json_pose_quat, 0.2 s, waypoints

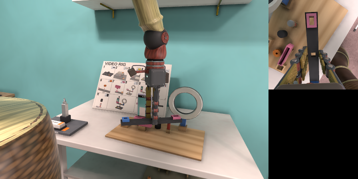R 466 -286 903, 0 -2 -100, -90 -43 1, 29. Camera -148 -388 1142, 94 27 -22, 28 -96 3
{"arm": {"position": [0.466, -0.286, 0.903], "rotation": [0.008, 0.847, -0.532, 0.006], "gripper": 0.029}}

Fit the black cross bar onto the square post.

{"arm": {"position": [0.468, -0.264, 0.915], "rotation": [0.006, 0.890, -0.455, 0.003], "gripper": 0.017}}
